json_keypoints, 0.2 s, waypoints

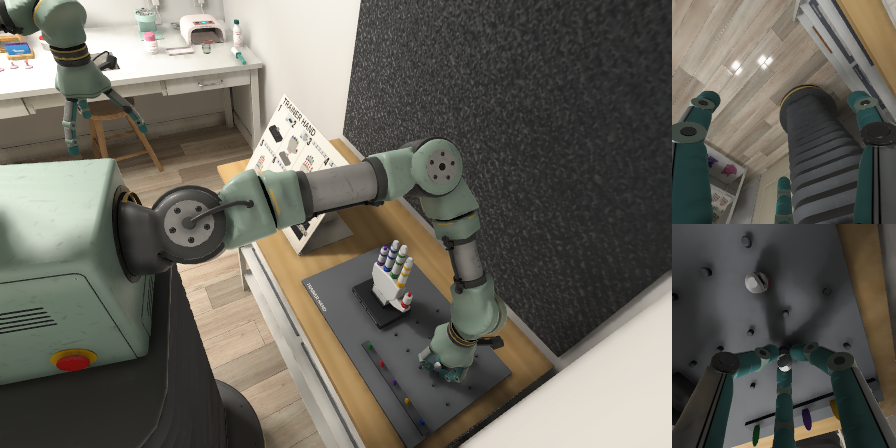R -79 -673 32, 0 0 -100, -73 68 0, 16, tips 0 -15 146, 14 8 146, -14 9 146. L 482 -14 337, 0 0 -100, 0 -100 0, 142, tips 0 82 147, 71 -41 147, -71 -41 147. Base. Camera -326 -276 820, 65 -26 -71, -27 -96 11
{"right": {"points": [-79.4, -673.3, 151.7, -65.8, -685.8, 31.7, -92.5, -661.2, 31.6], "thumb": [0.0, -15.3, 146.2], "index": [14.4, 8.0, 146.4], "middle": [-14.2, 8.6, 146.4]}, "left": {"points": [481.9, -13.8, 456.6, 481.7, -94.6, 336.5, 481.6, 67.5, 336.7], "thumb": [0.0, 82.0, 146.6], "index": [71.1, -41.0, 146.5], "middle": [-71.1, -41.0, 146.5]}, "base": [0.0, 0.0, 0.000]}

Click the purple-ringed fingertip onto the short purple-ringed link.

{"right": {"points": [-78.8, -672.9, 146.9, -67.1, -683.9, 27.0, -90.0, -662.7, 26.8], "thumb": [0.0, -12.1, 144.7], "index": [10.1, 5.8, 143.9], "middle": [-10.6, 6.4, 143.9]}, "left": {"points": [482.0, -13.6, 456.6, 481.8, -94.4, 336.4, 481.7, 67.7, 336.8]}}
